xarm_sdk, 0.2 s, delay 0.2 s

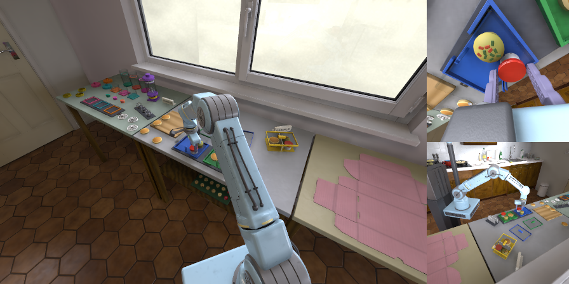R 688 57 852, 1 0 -100, -99 -13 -1, 46. Base. Head -18 42. Camera 20 159 1462, 71 -23 -67, -31 -95 0
arm.set_servo_cartesian([687.5, 57.2, 851.5, -179.6, -0.3, -82.6])
arm.set_gripper_position(540)
base.move(0.0, 0.0, 0.0)
head.move(-18.0, 42.0)

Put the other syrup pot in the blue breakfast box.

arm.set_servo_cartesian([687.4, 56.6, 864.7, -180.1, -0.1, -82.1])
arm.set_gripper_position(543)
base.move(-0.1, 0.0, 0.0)
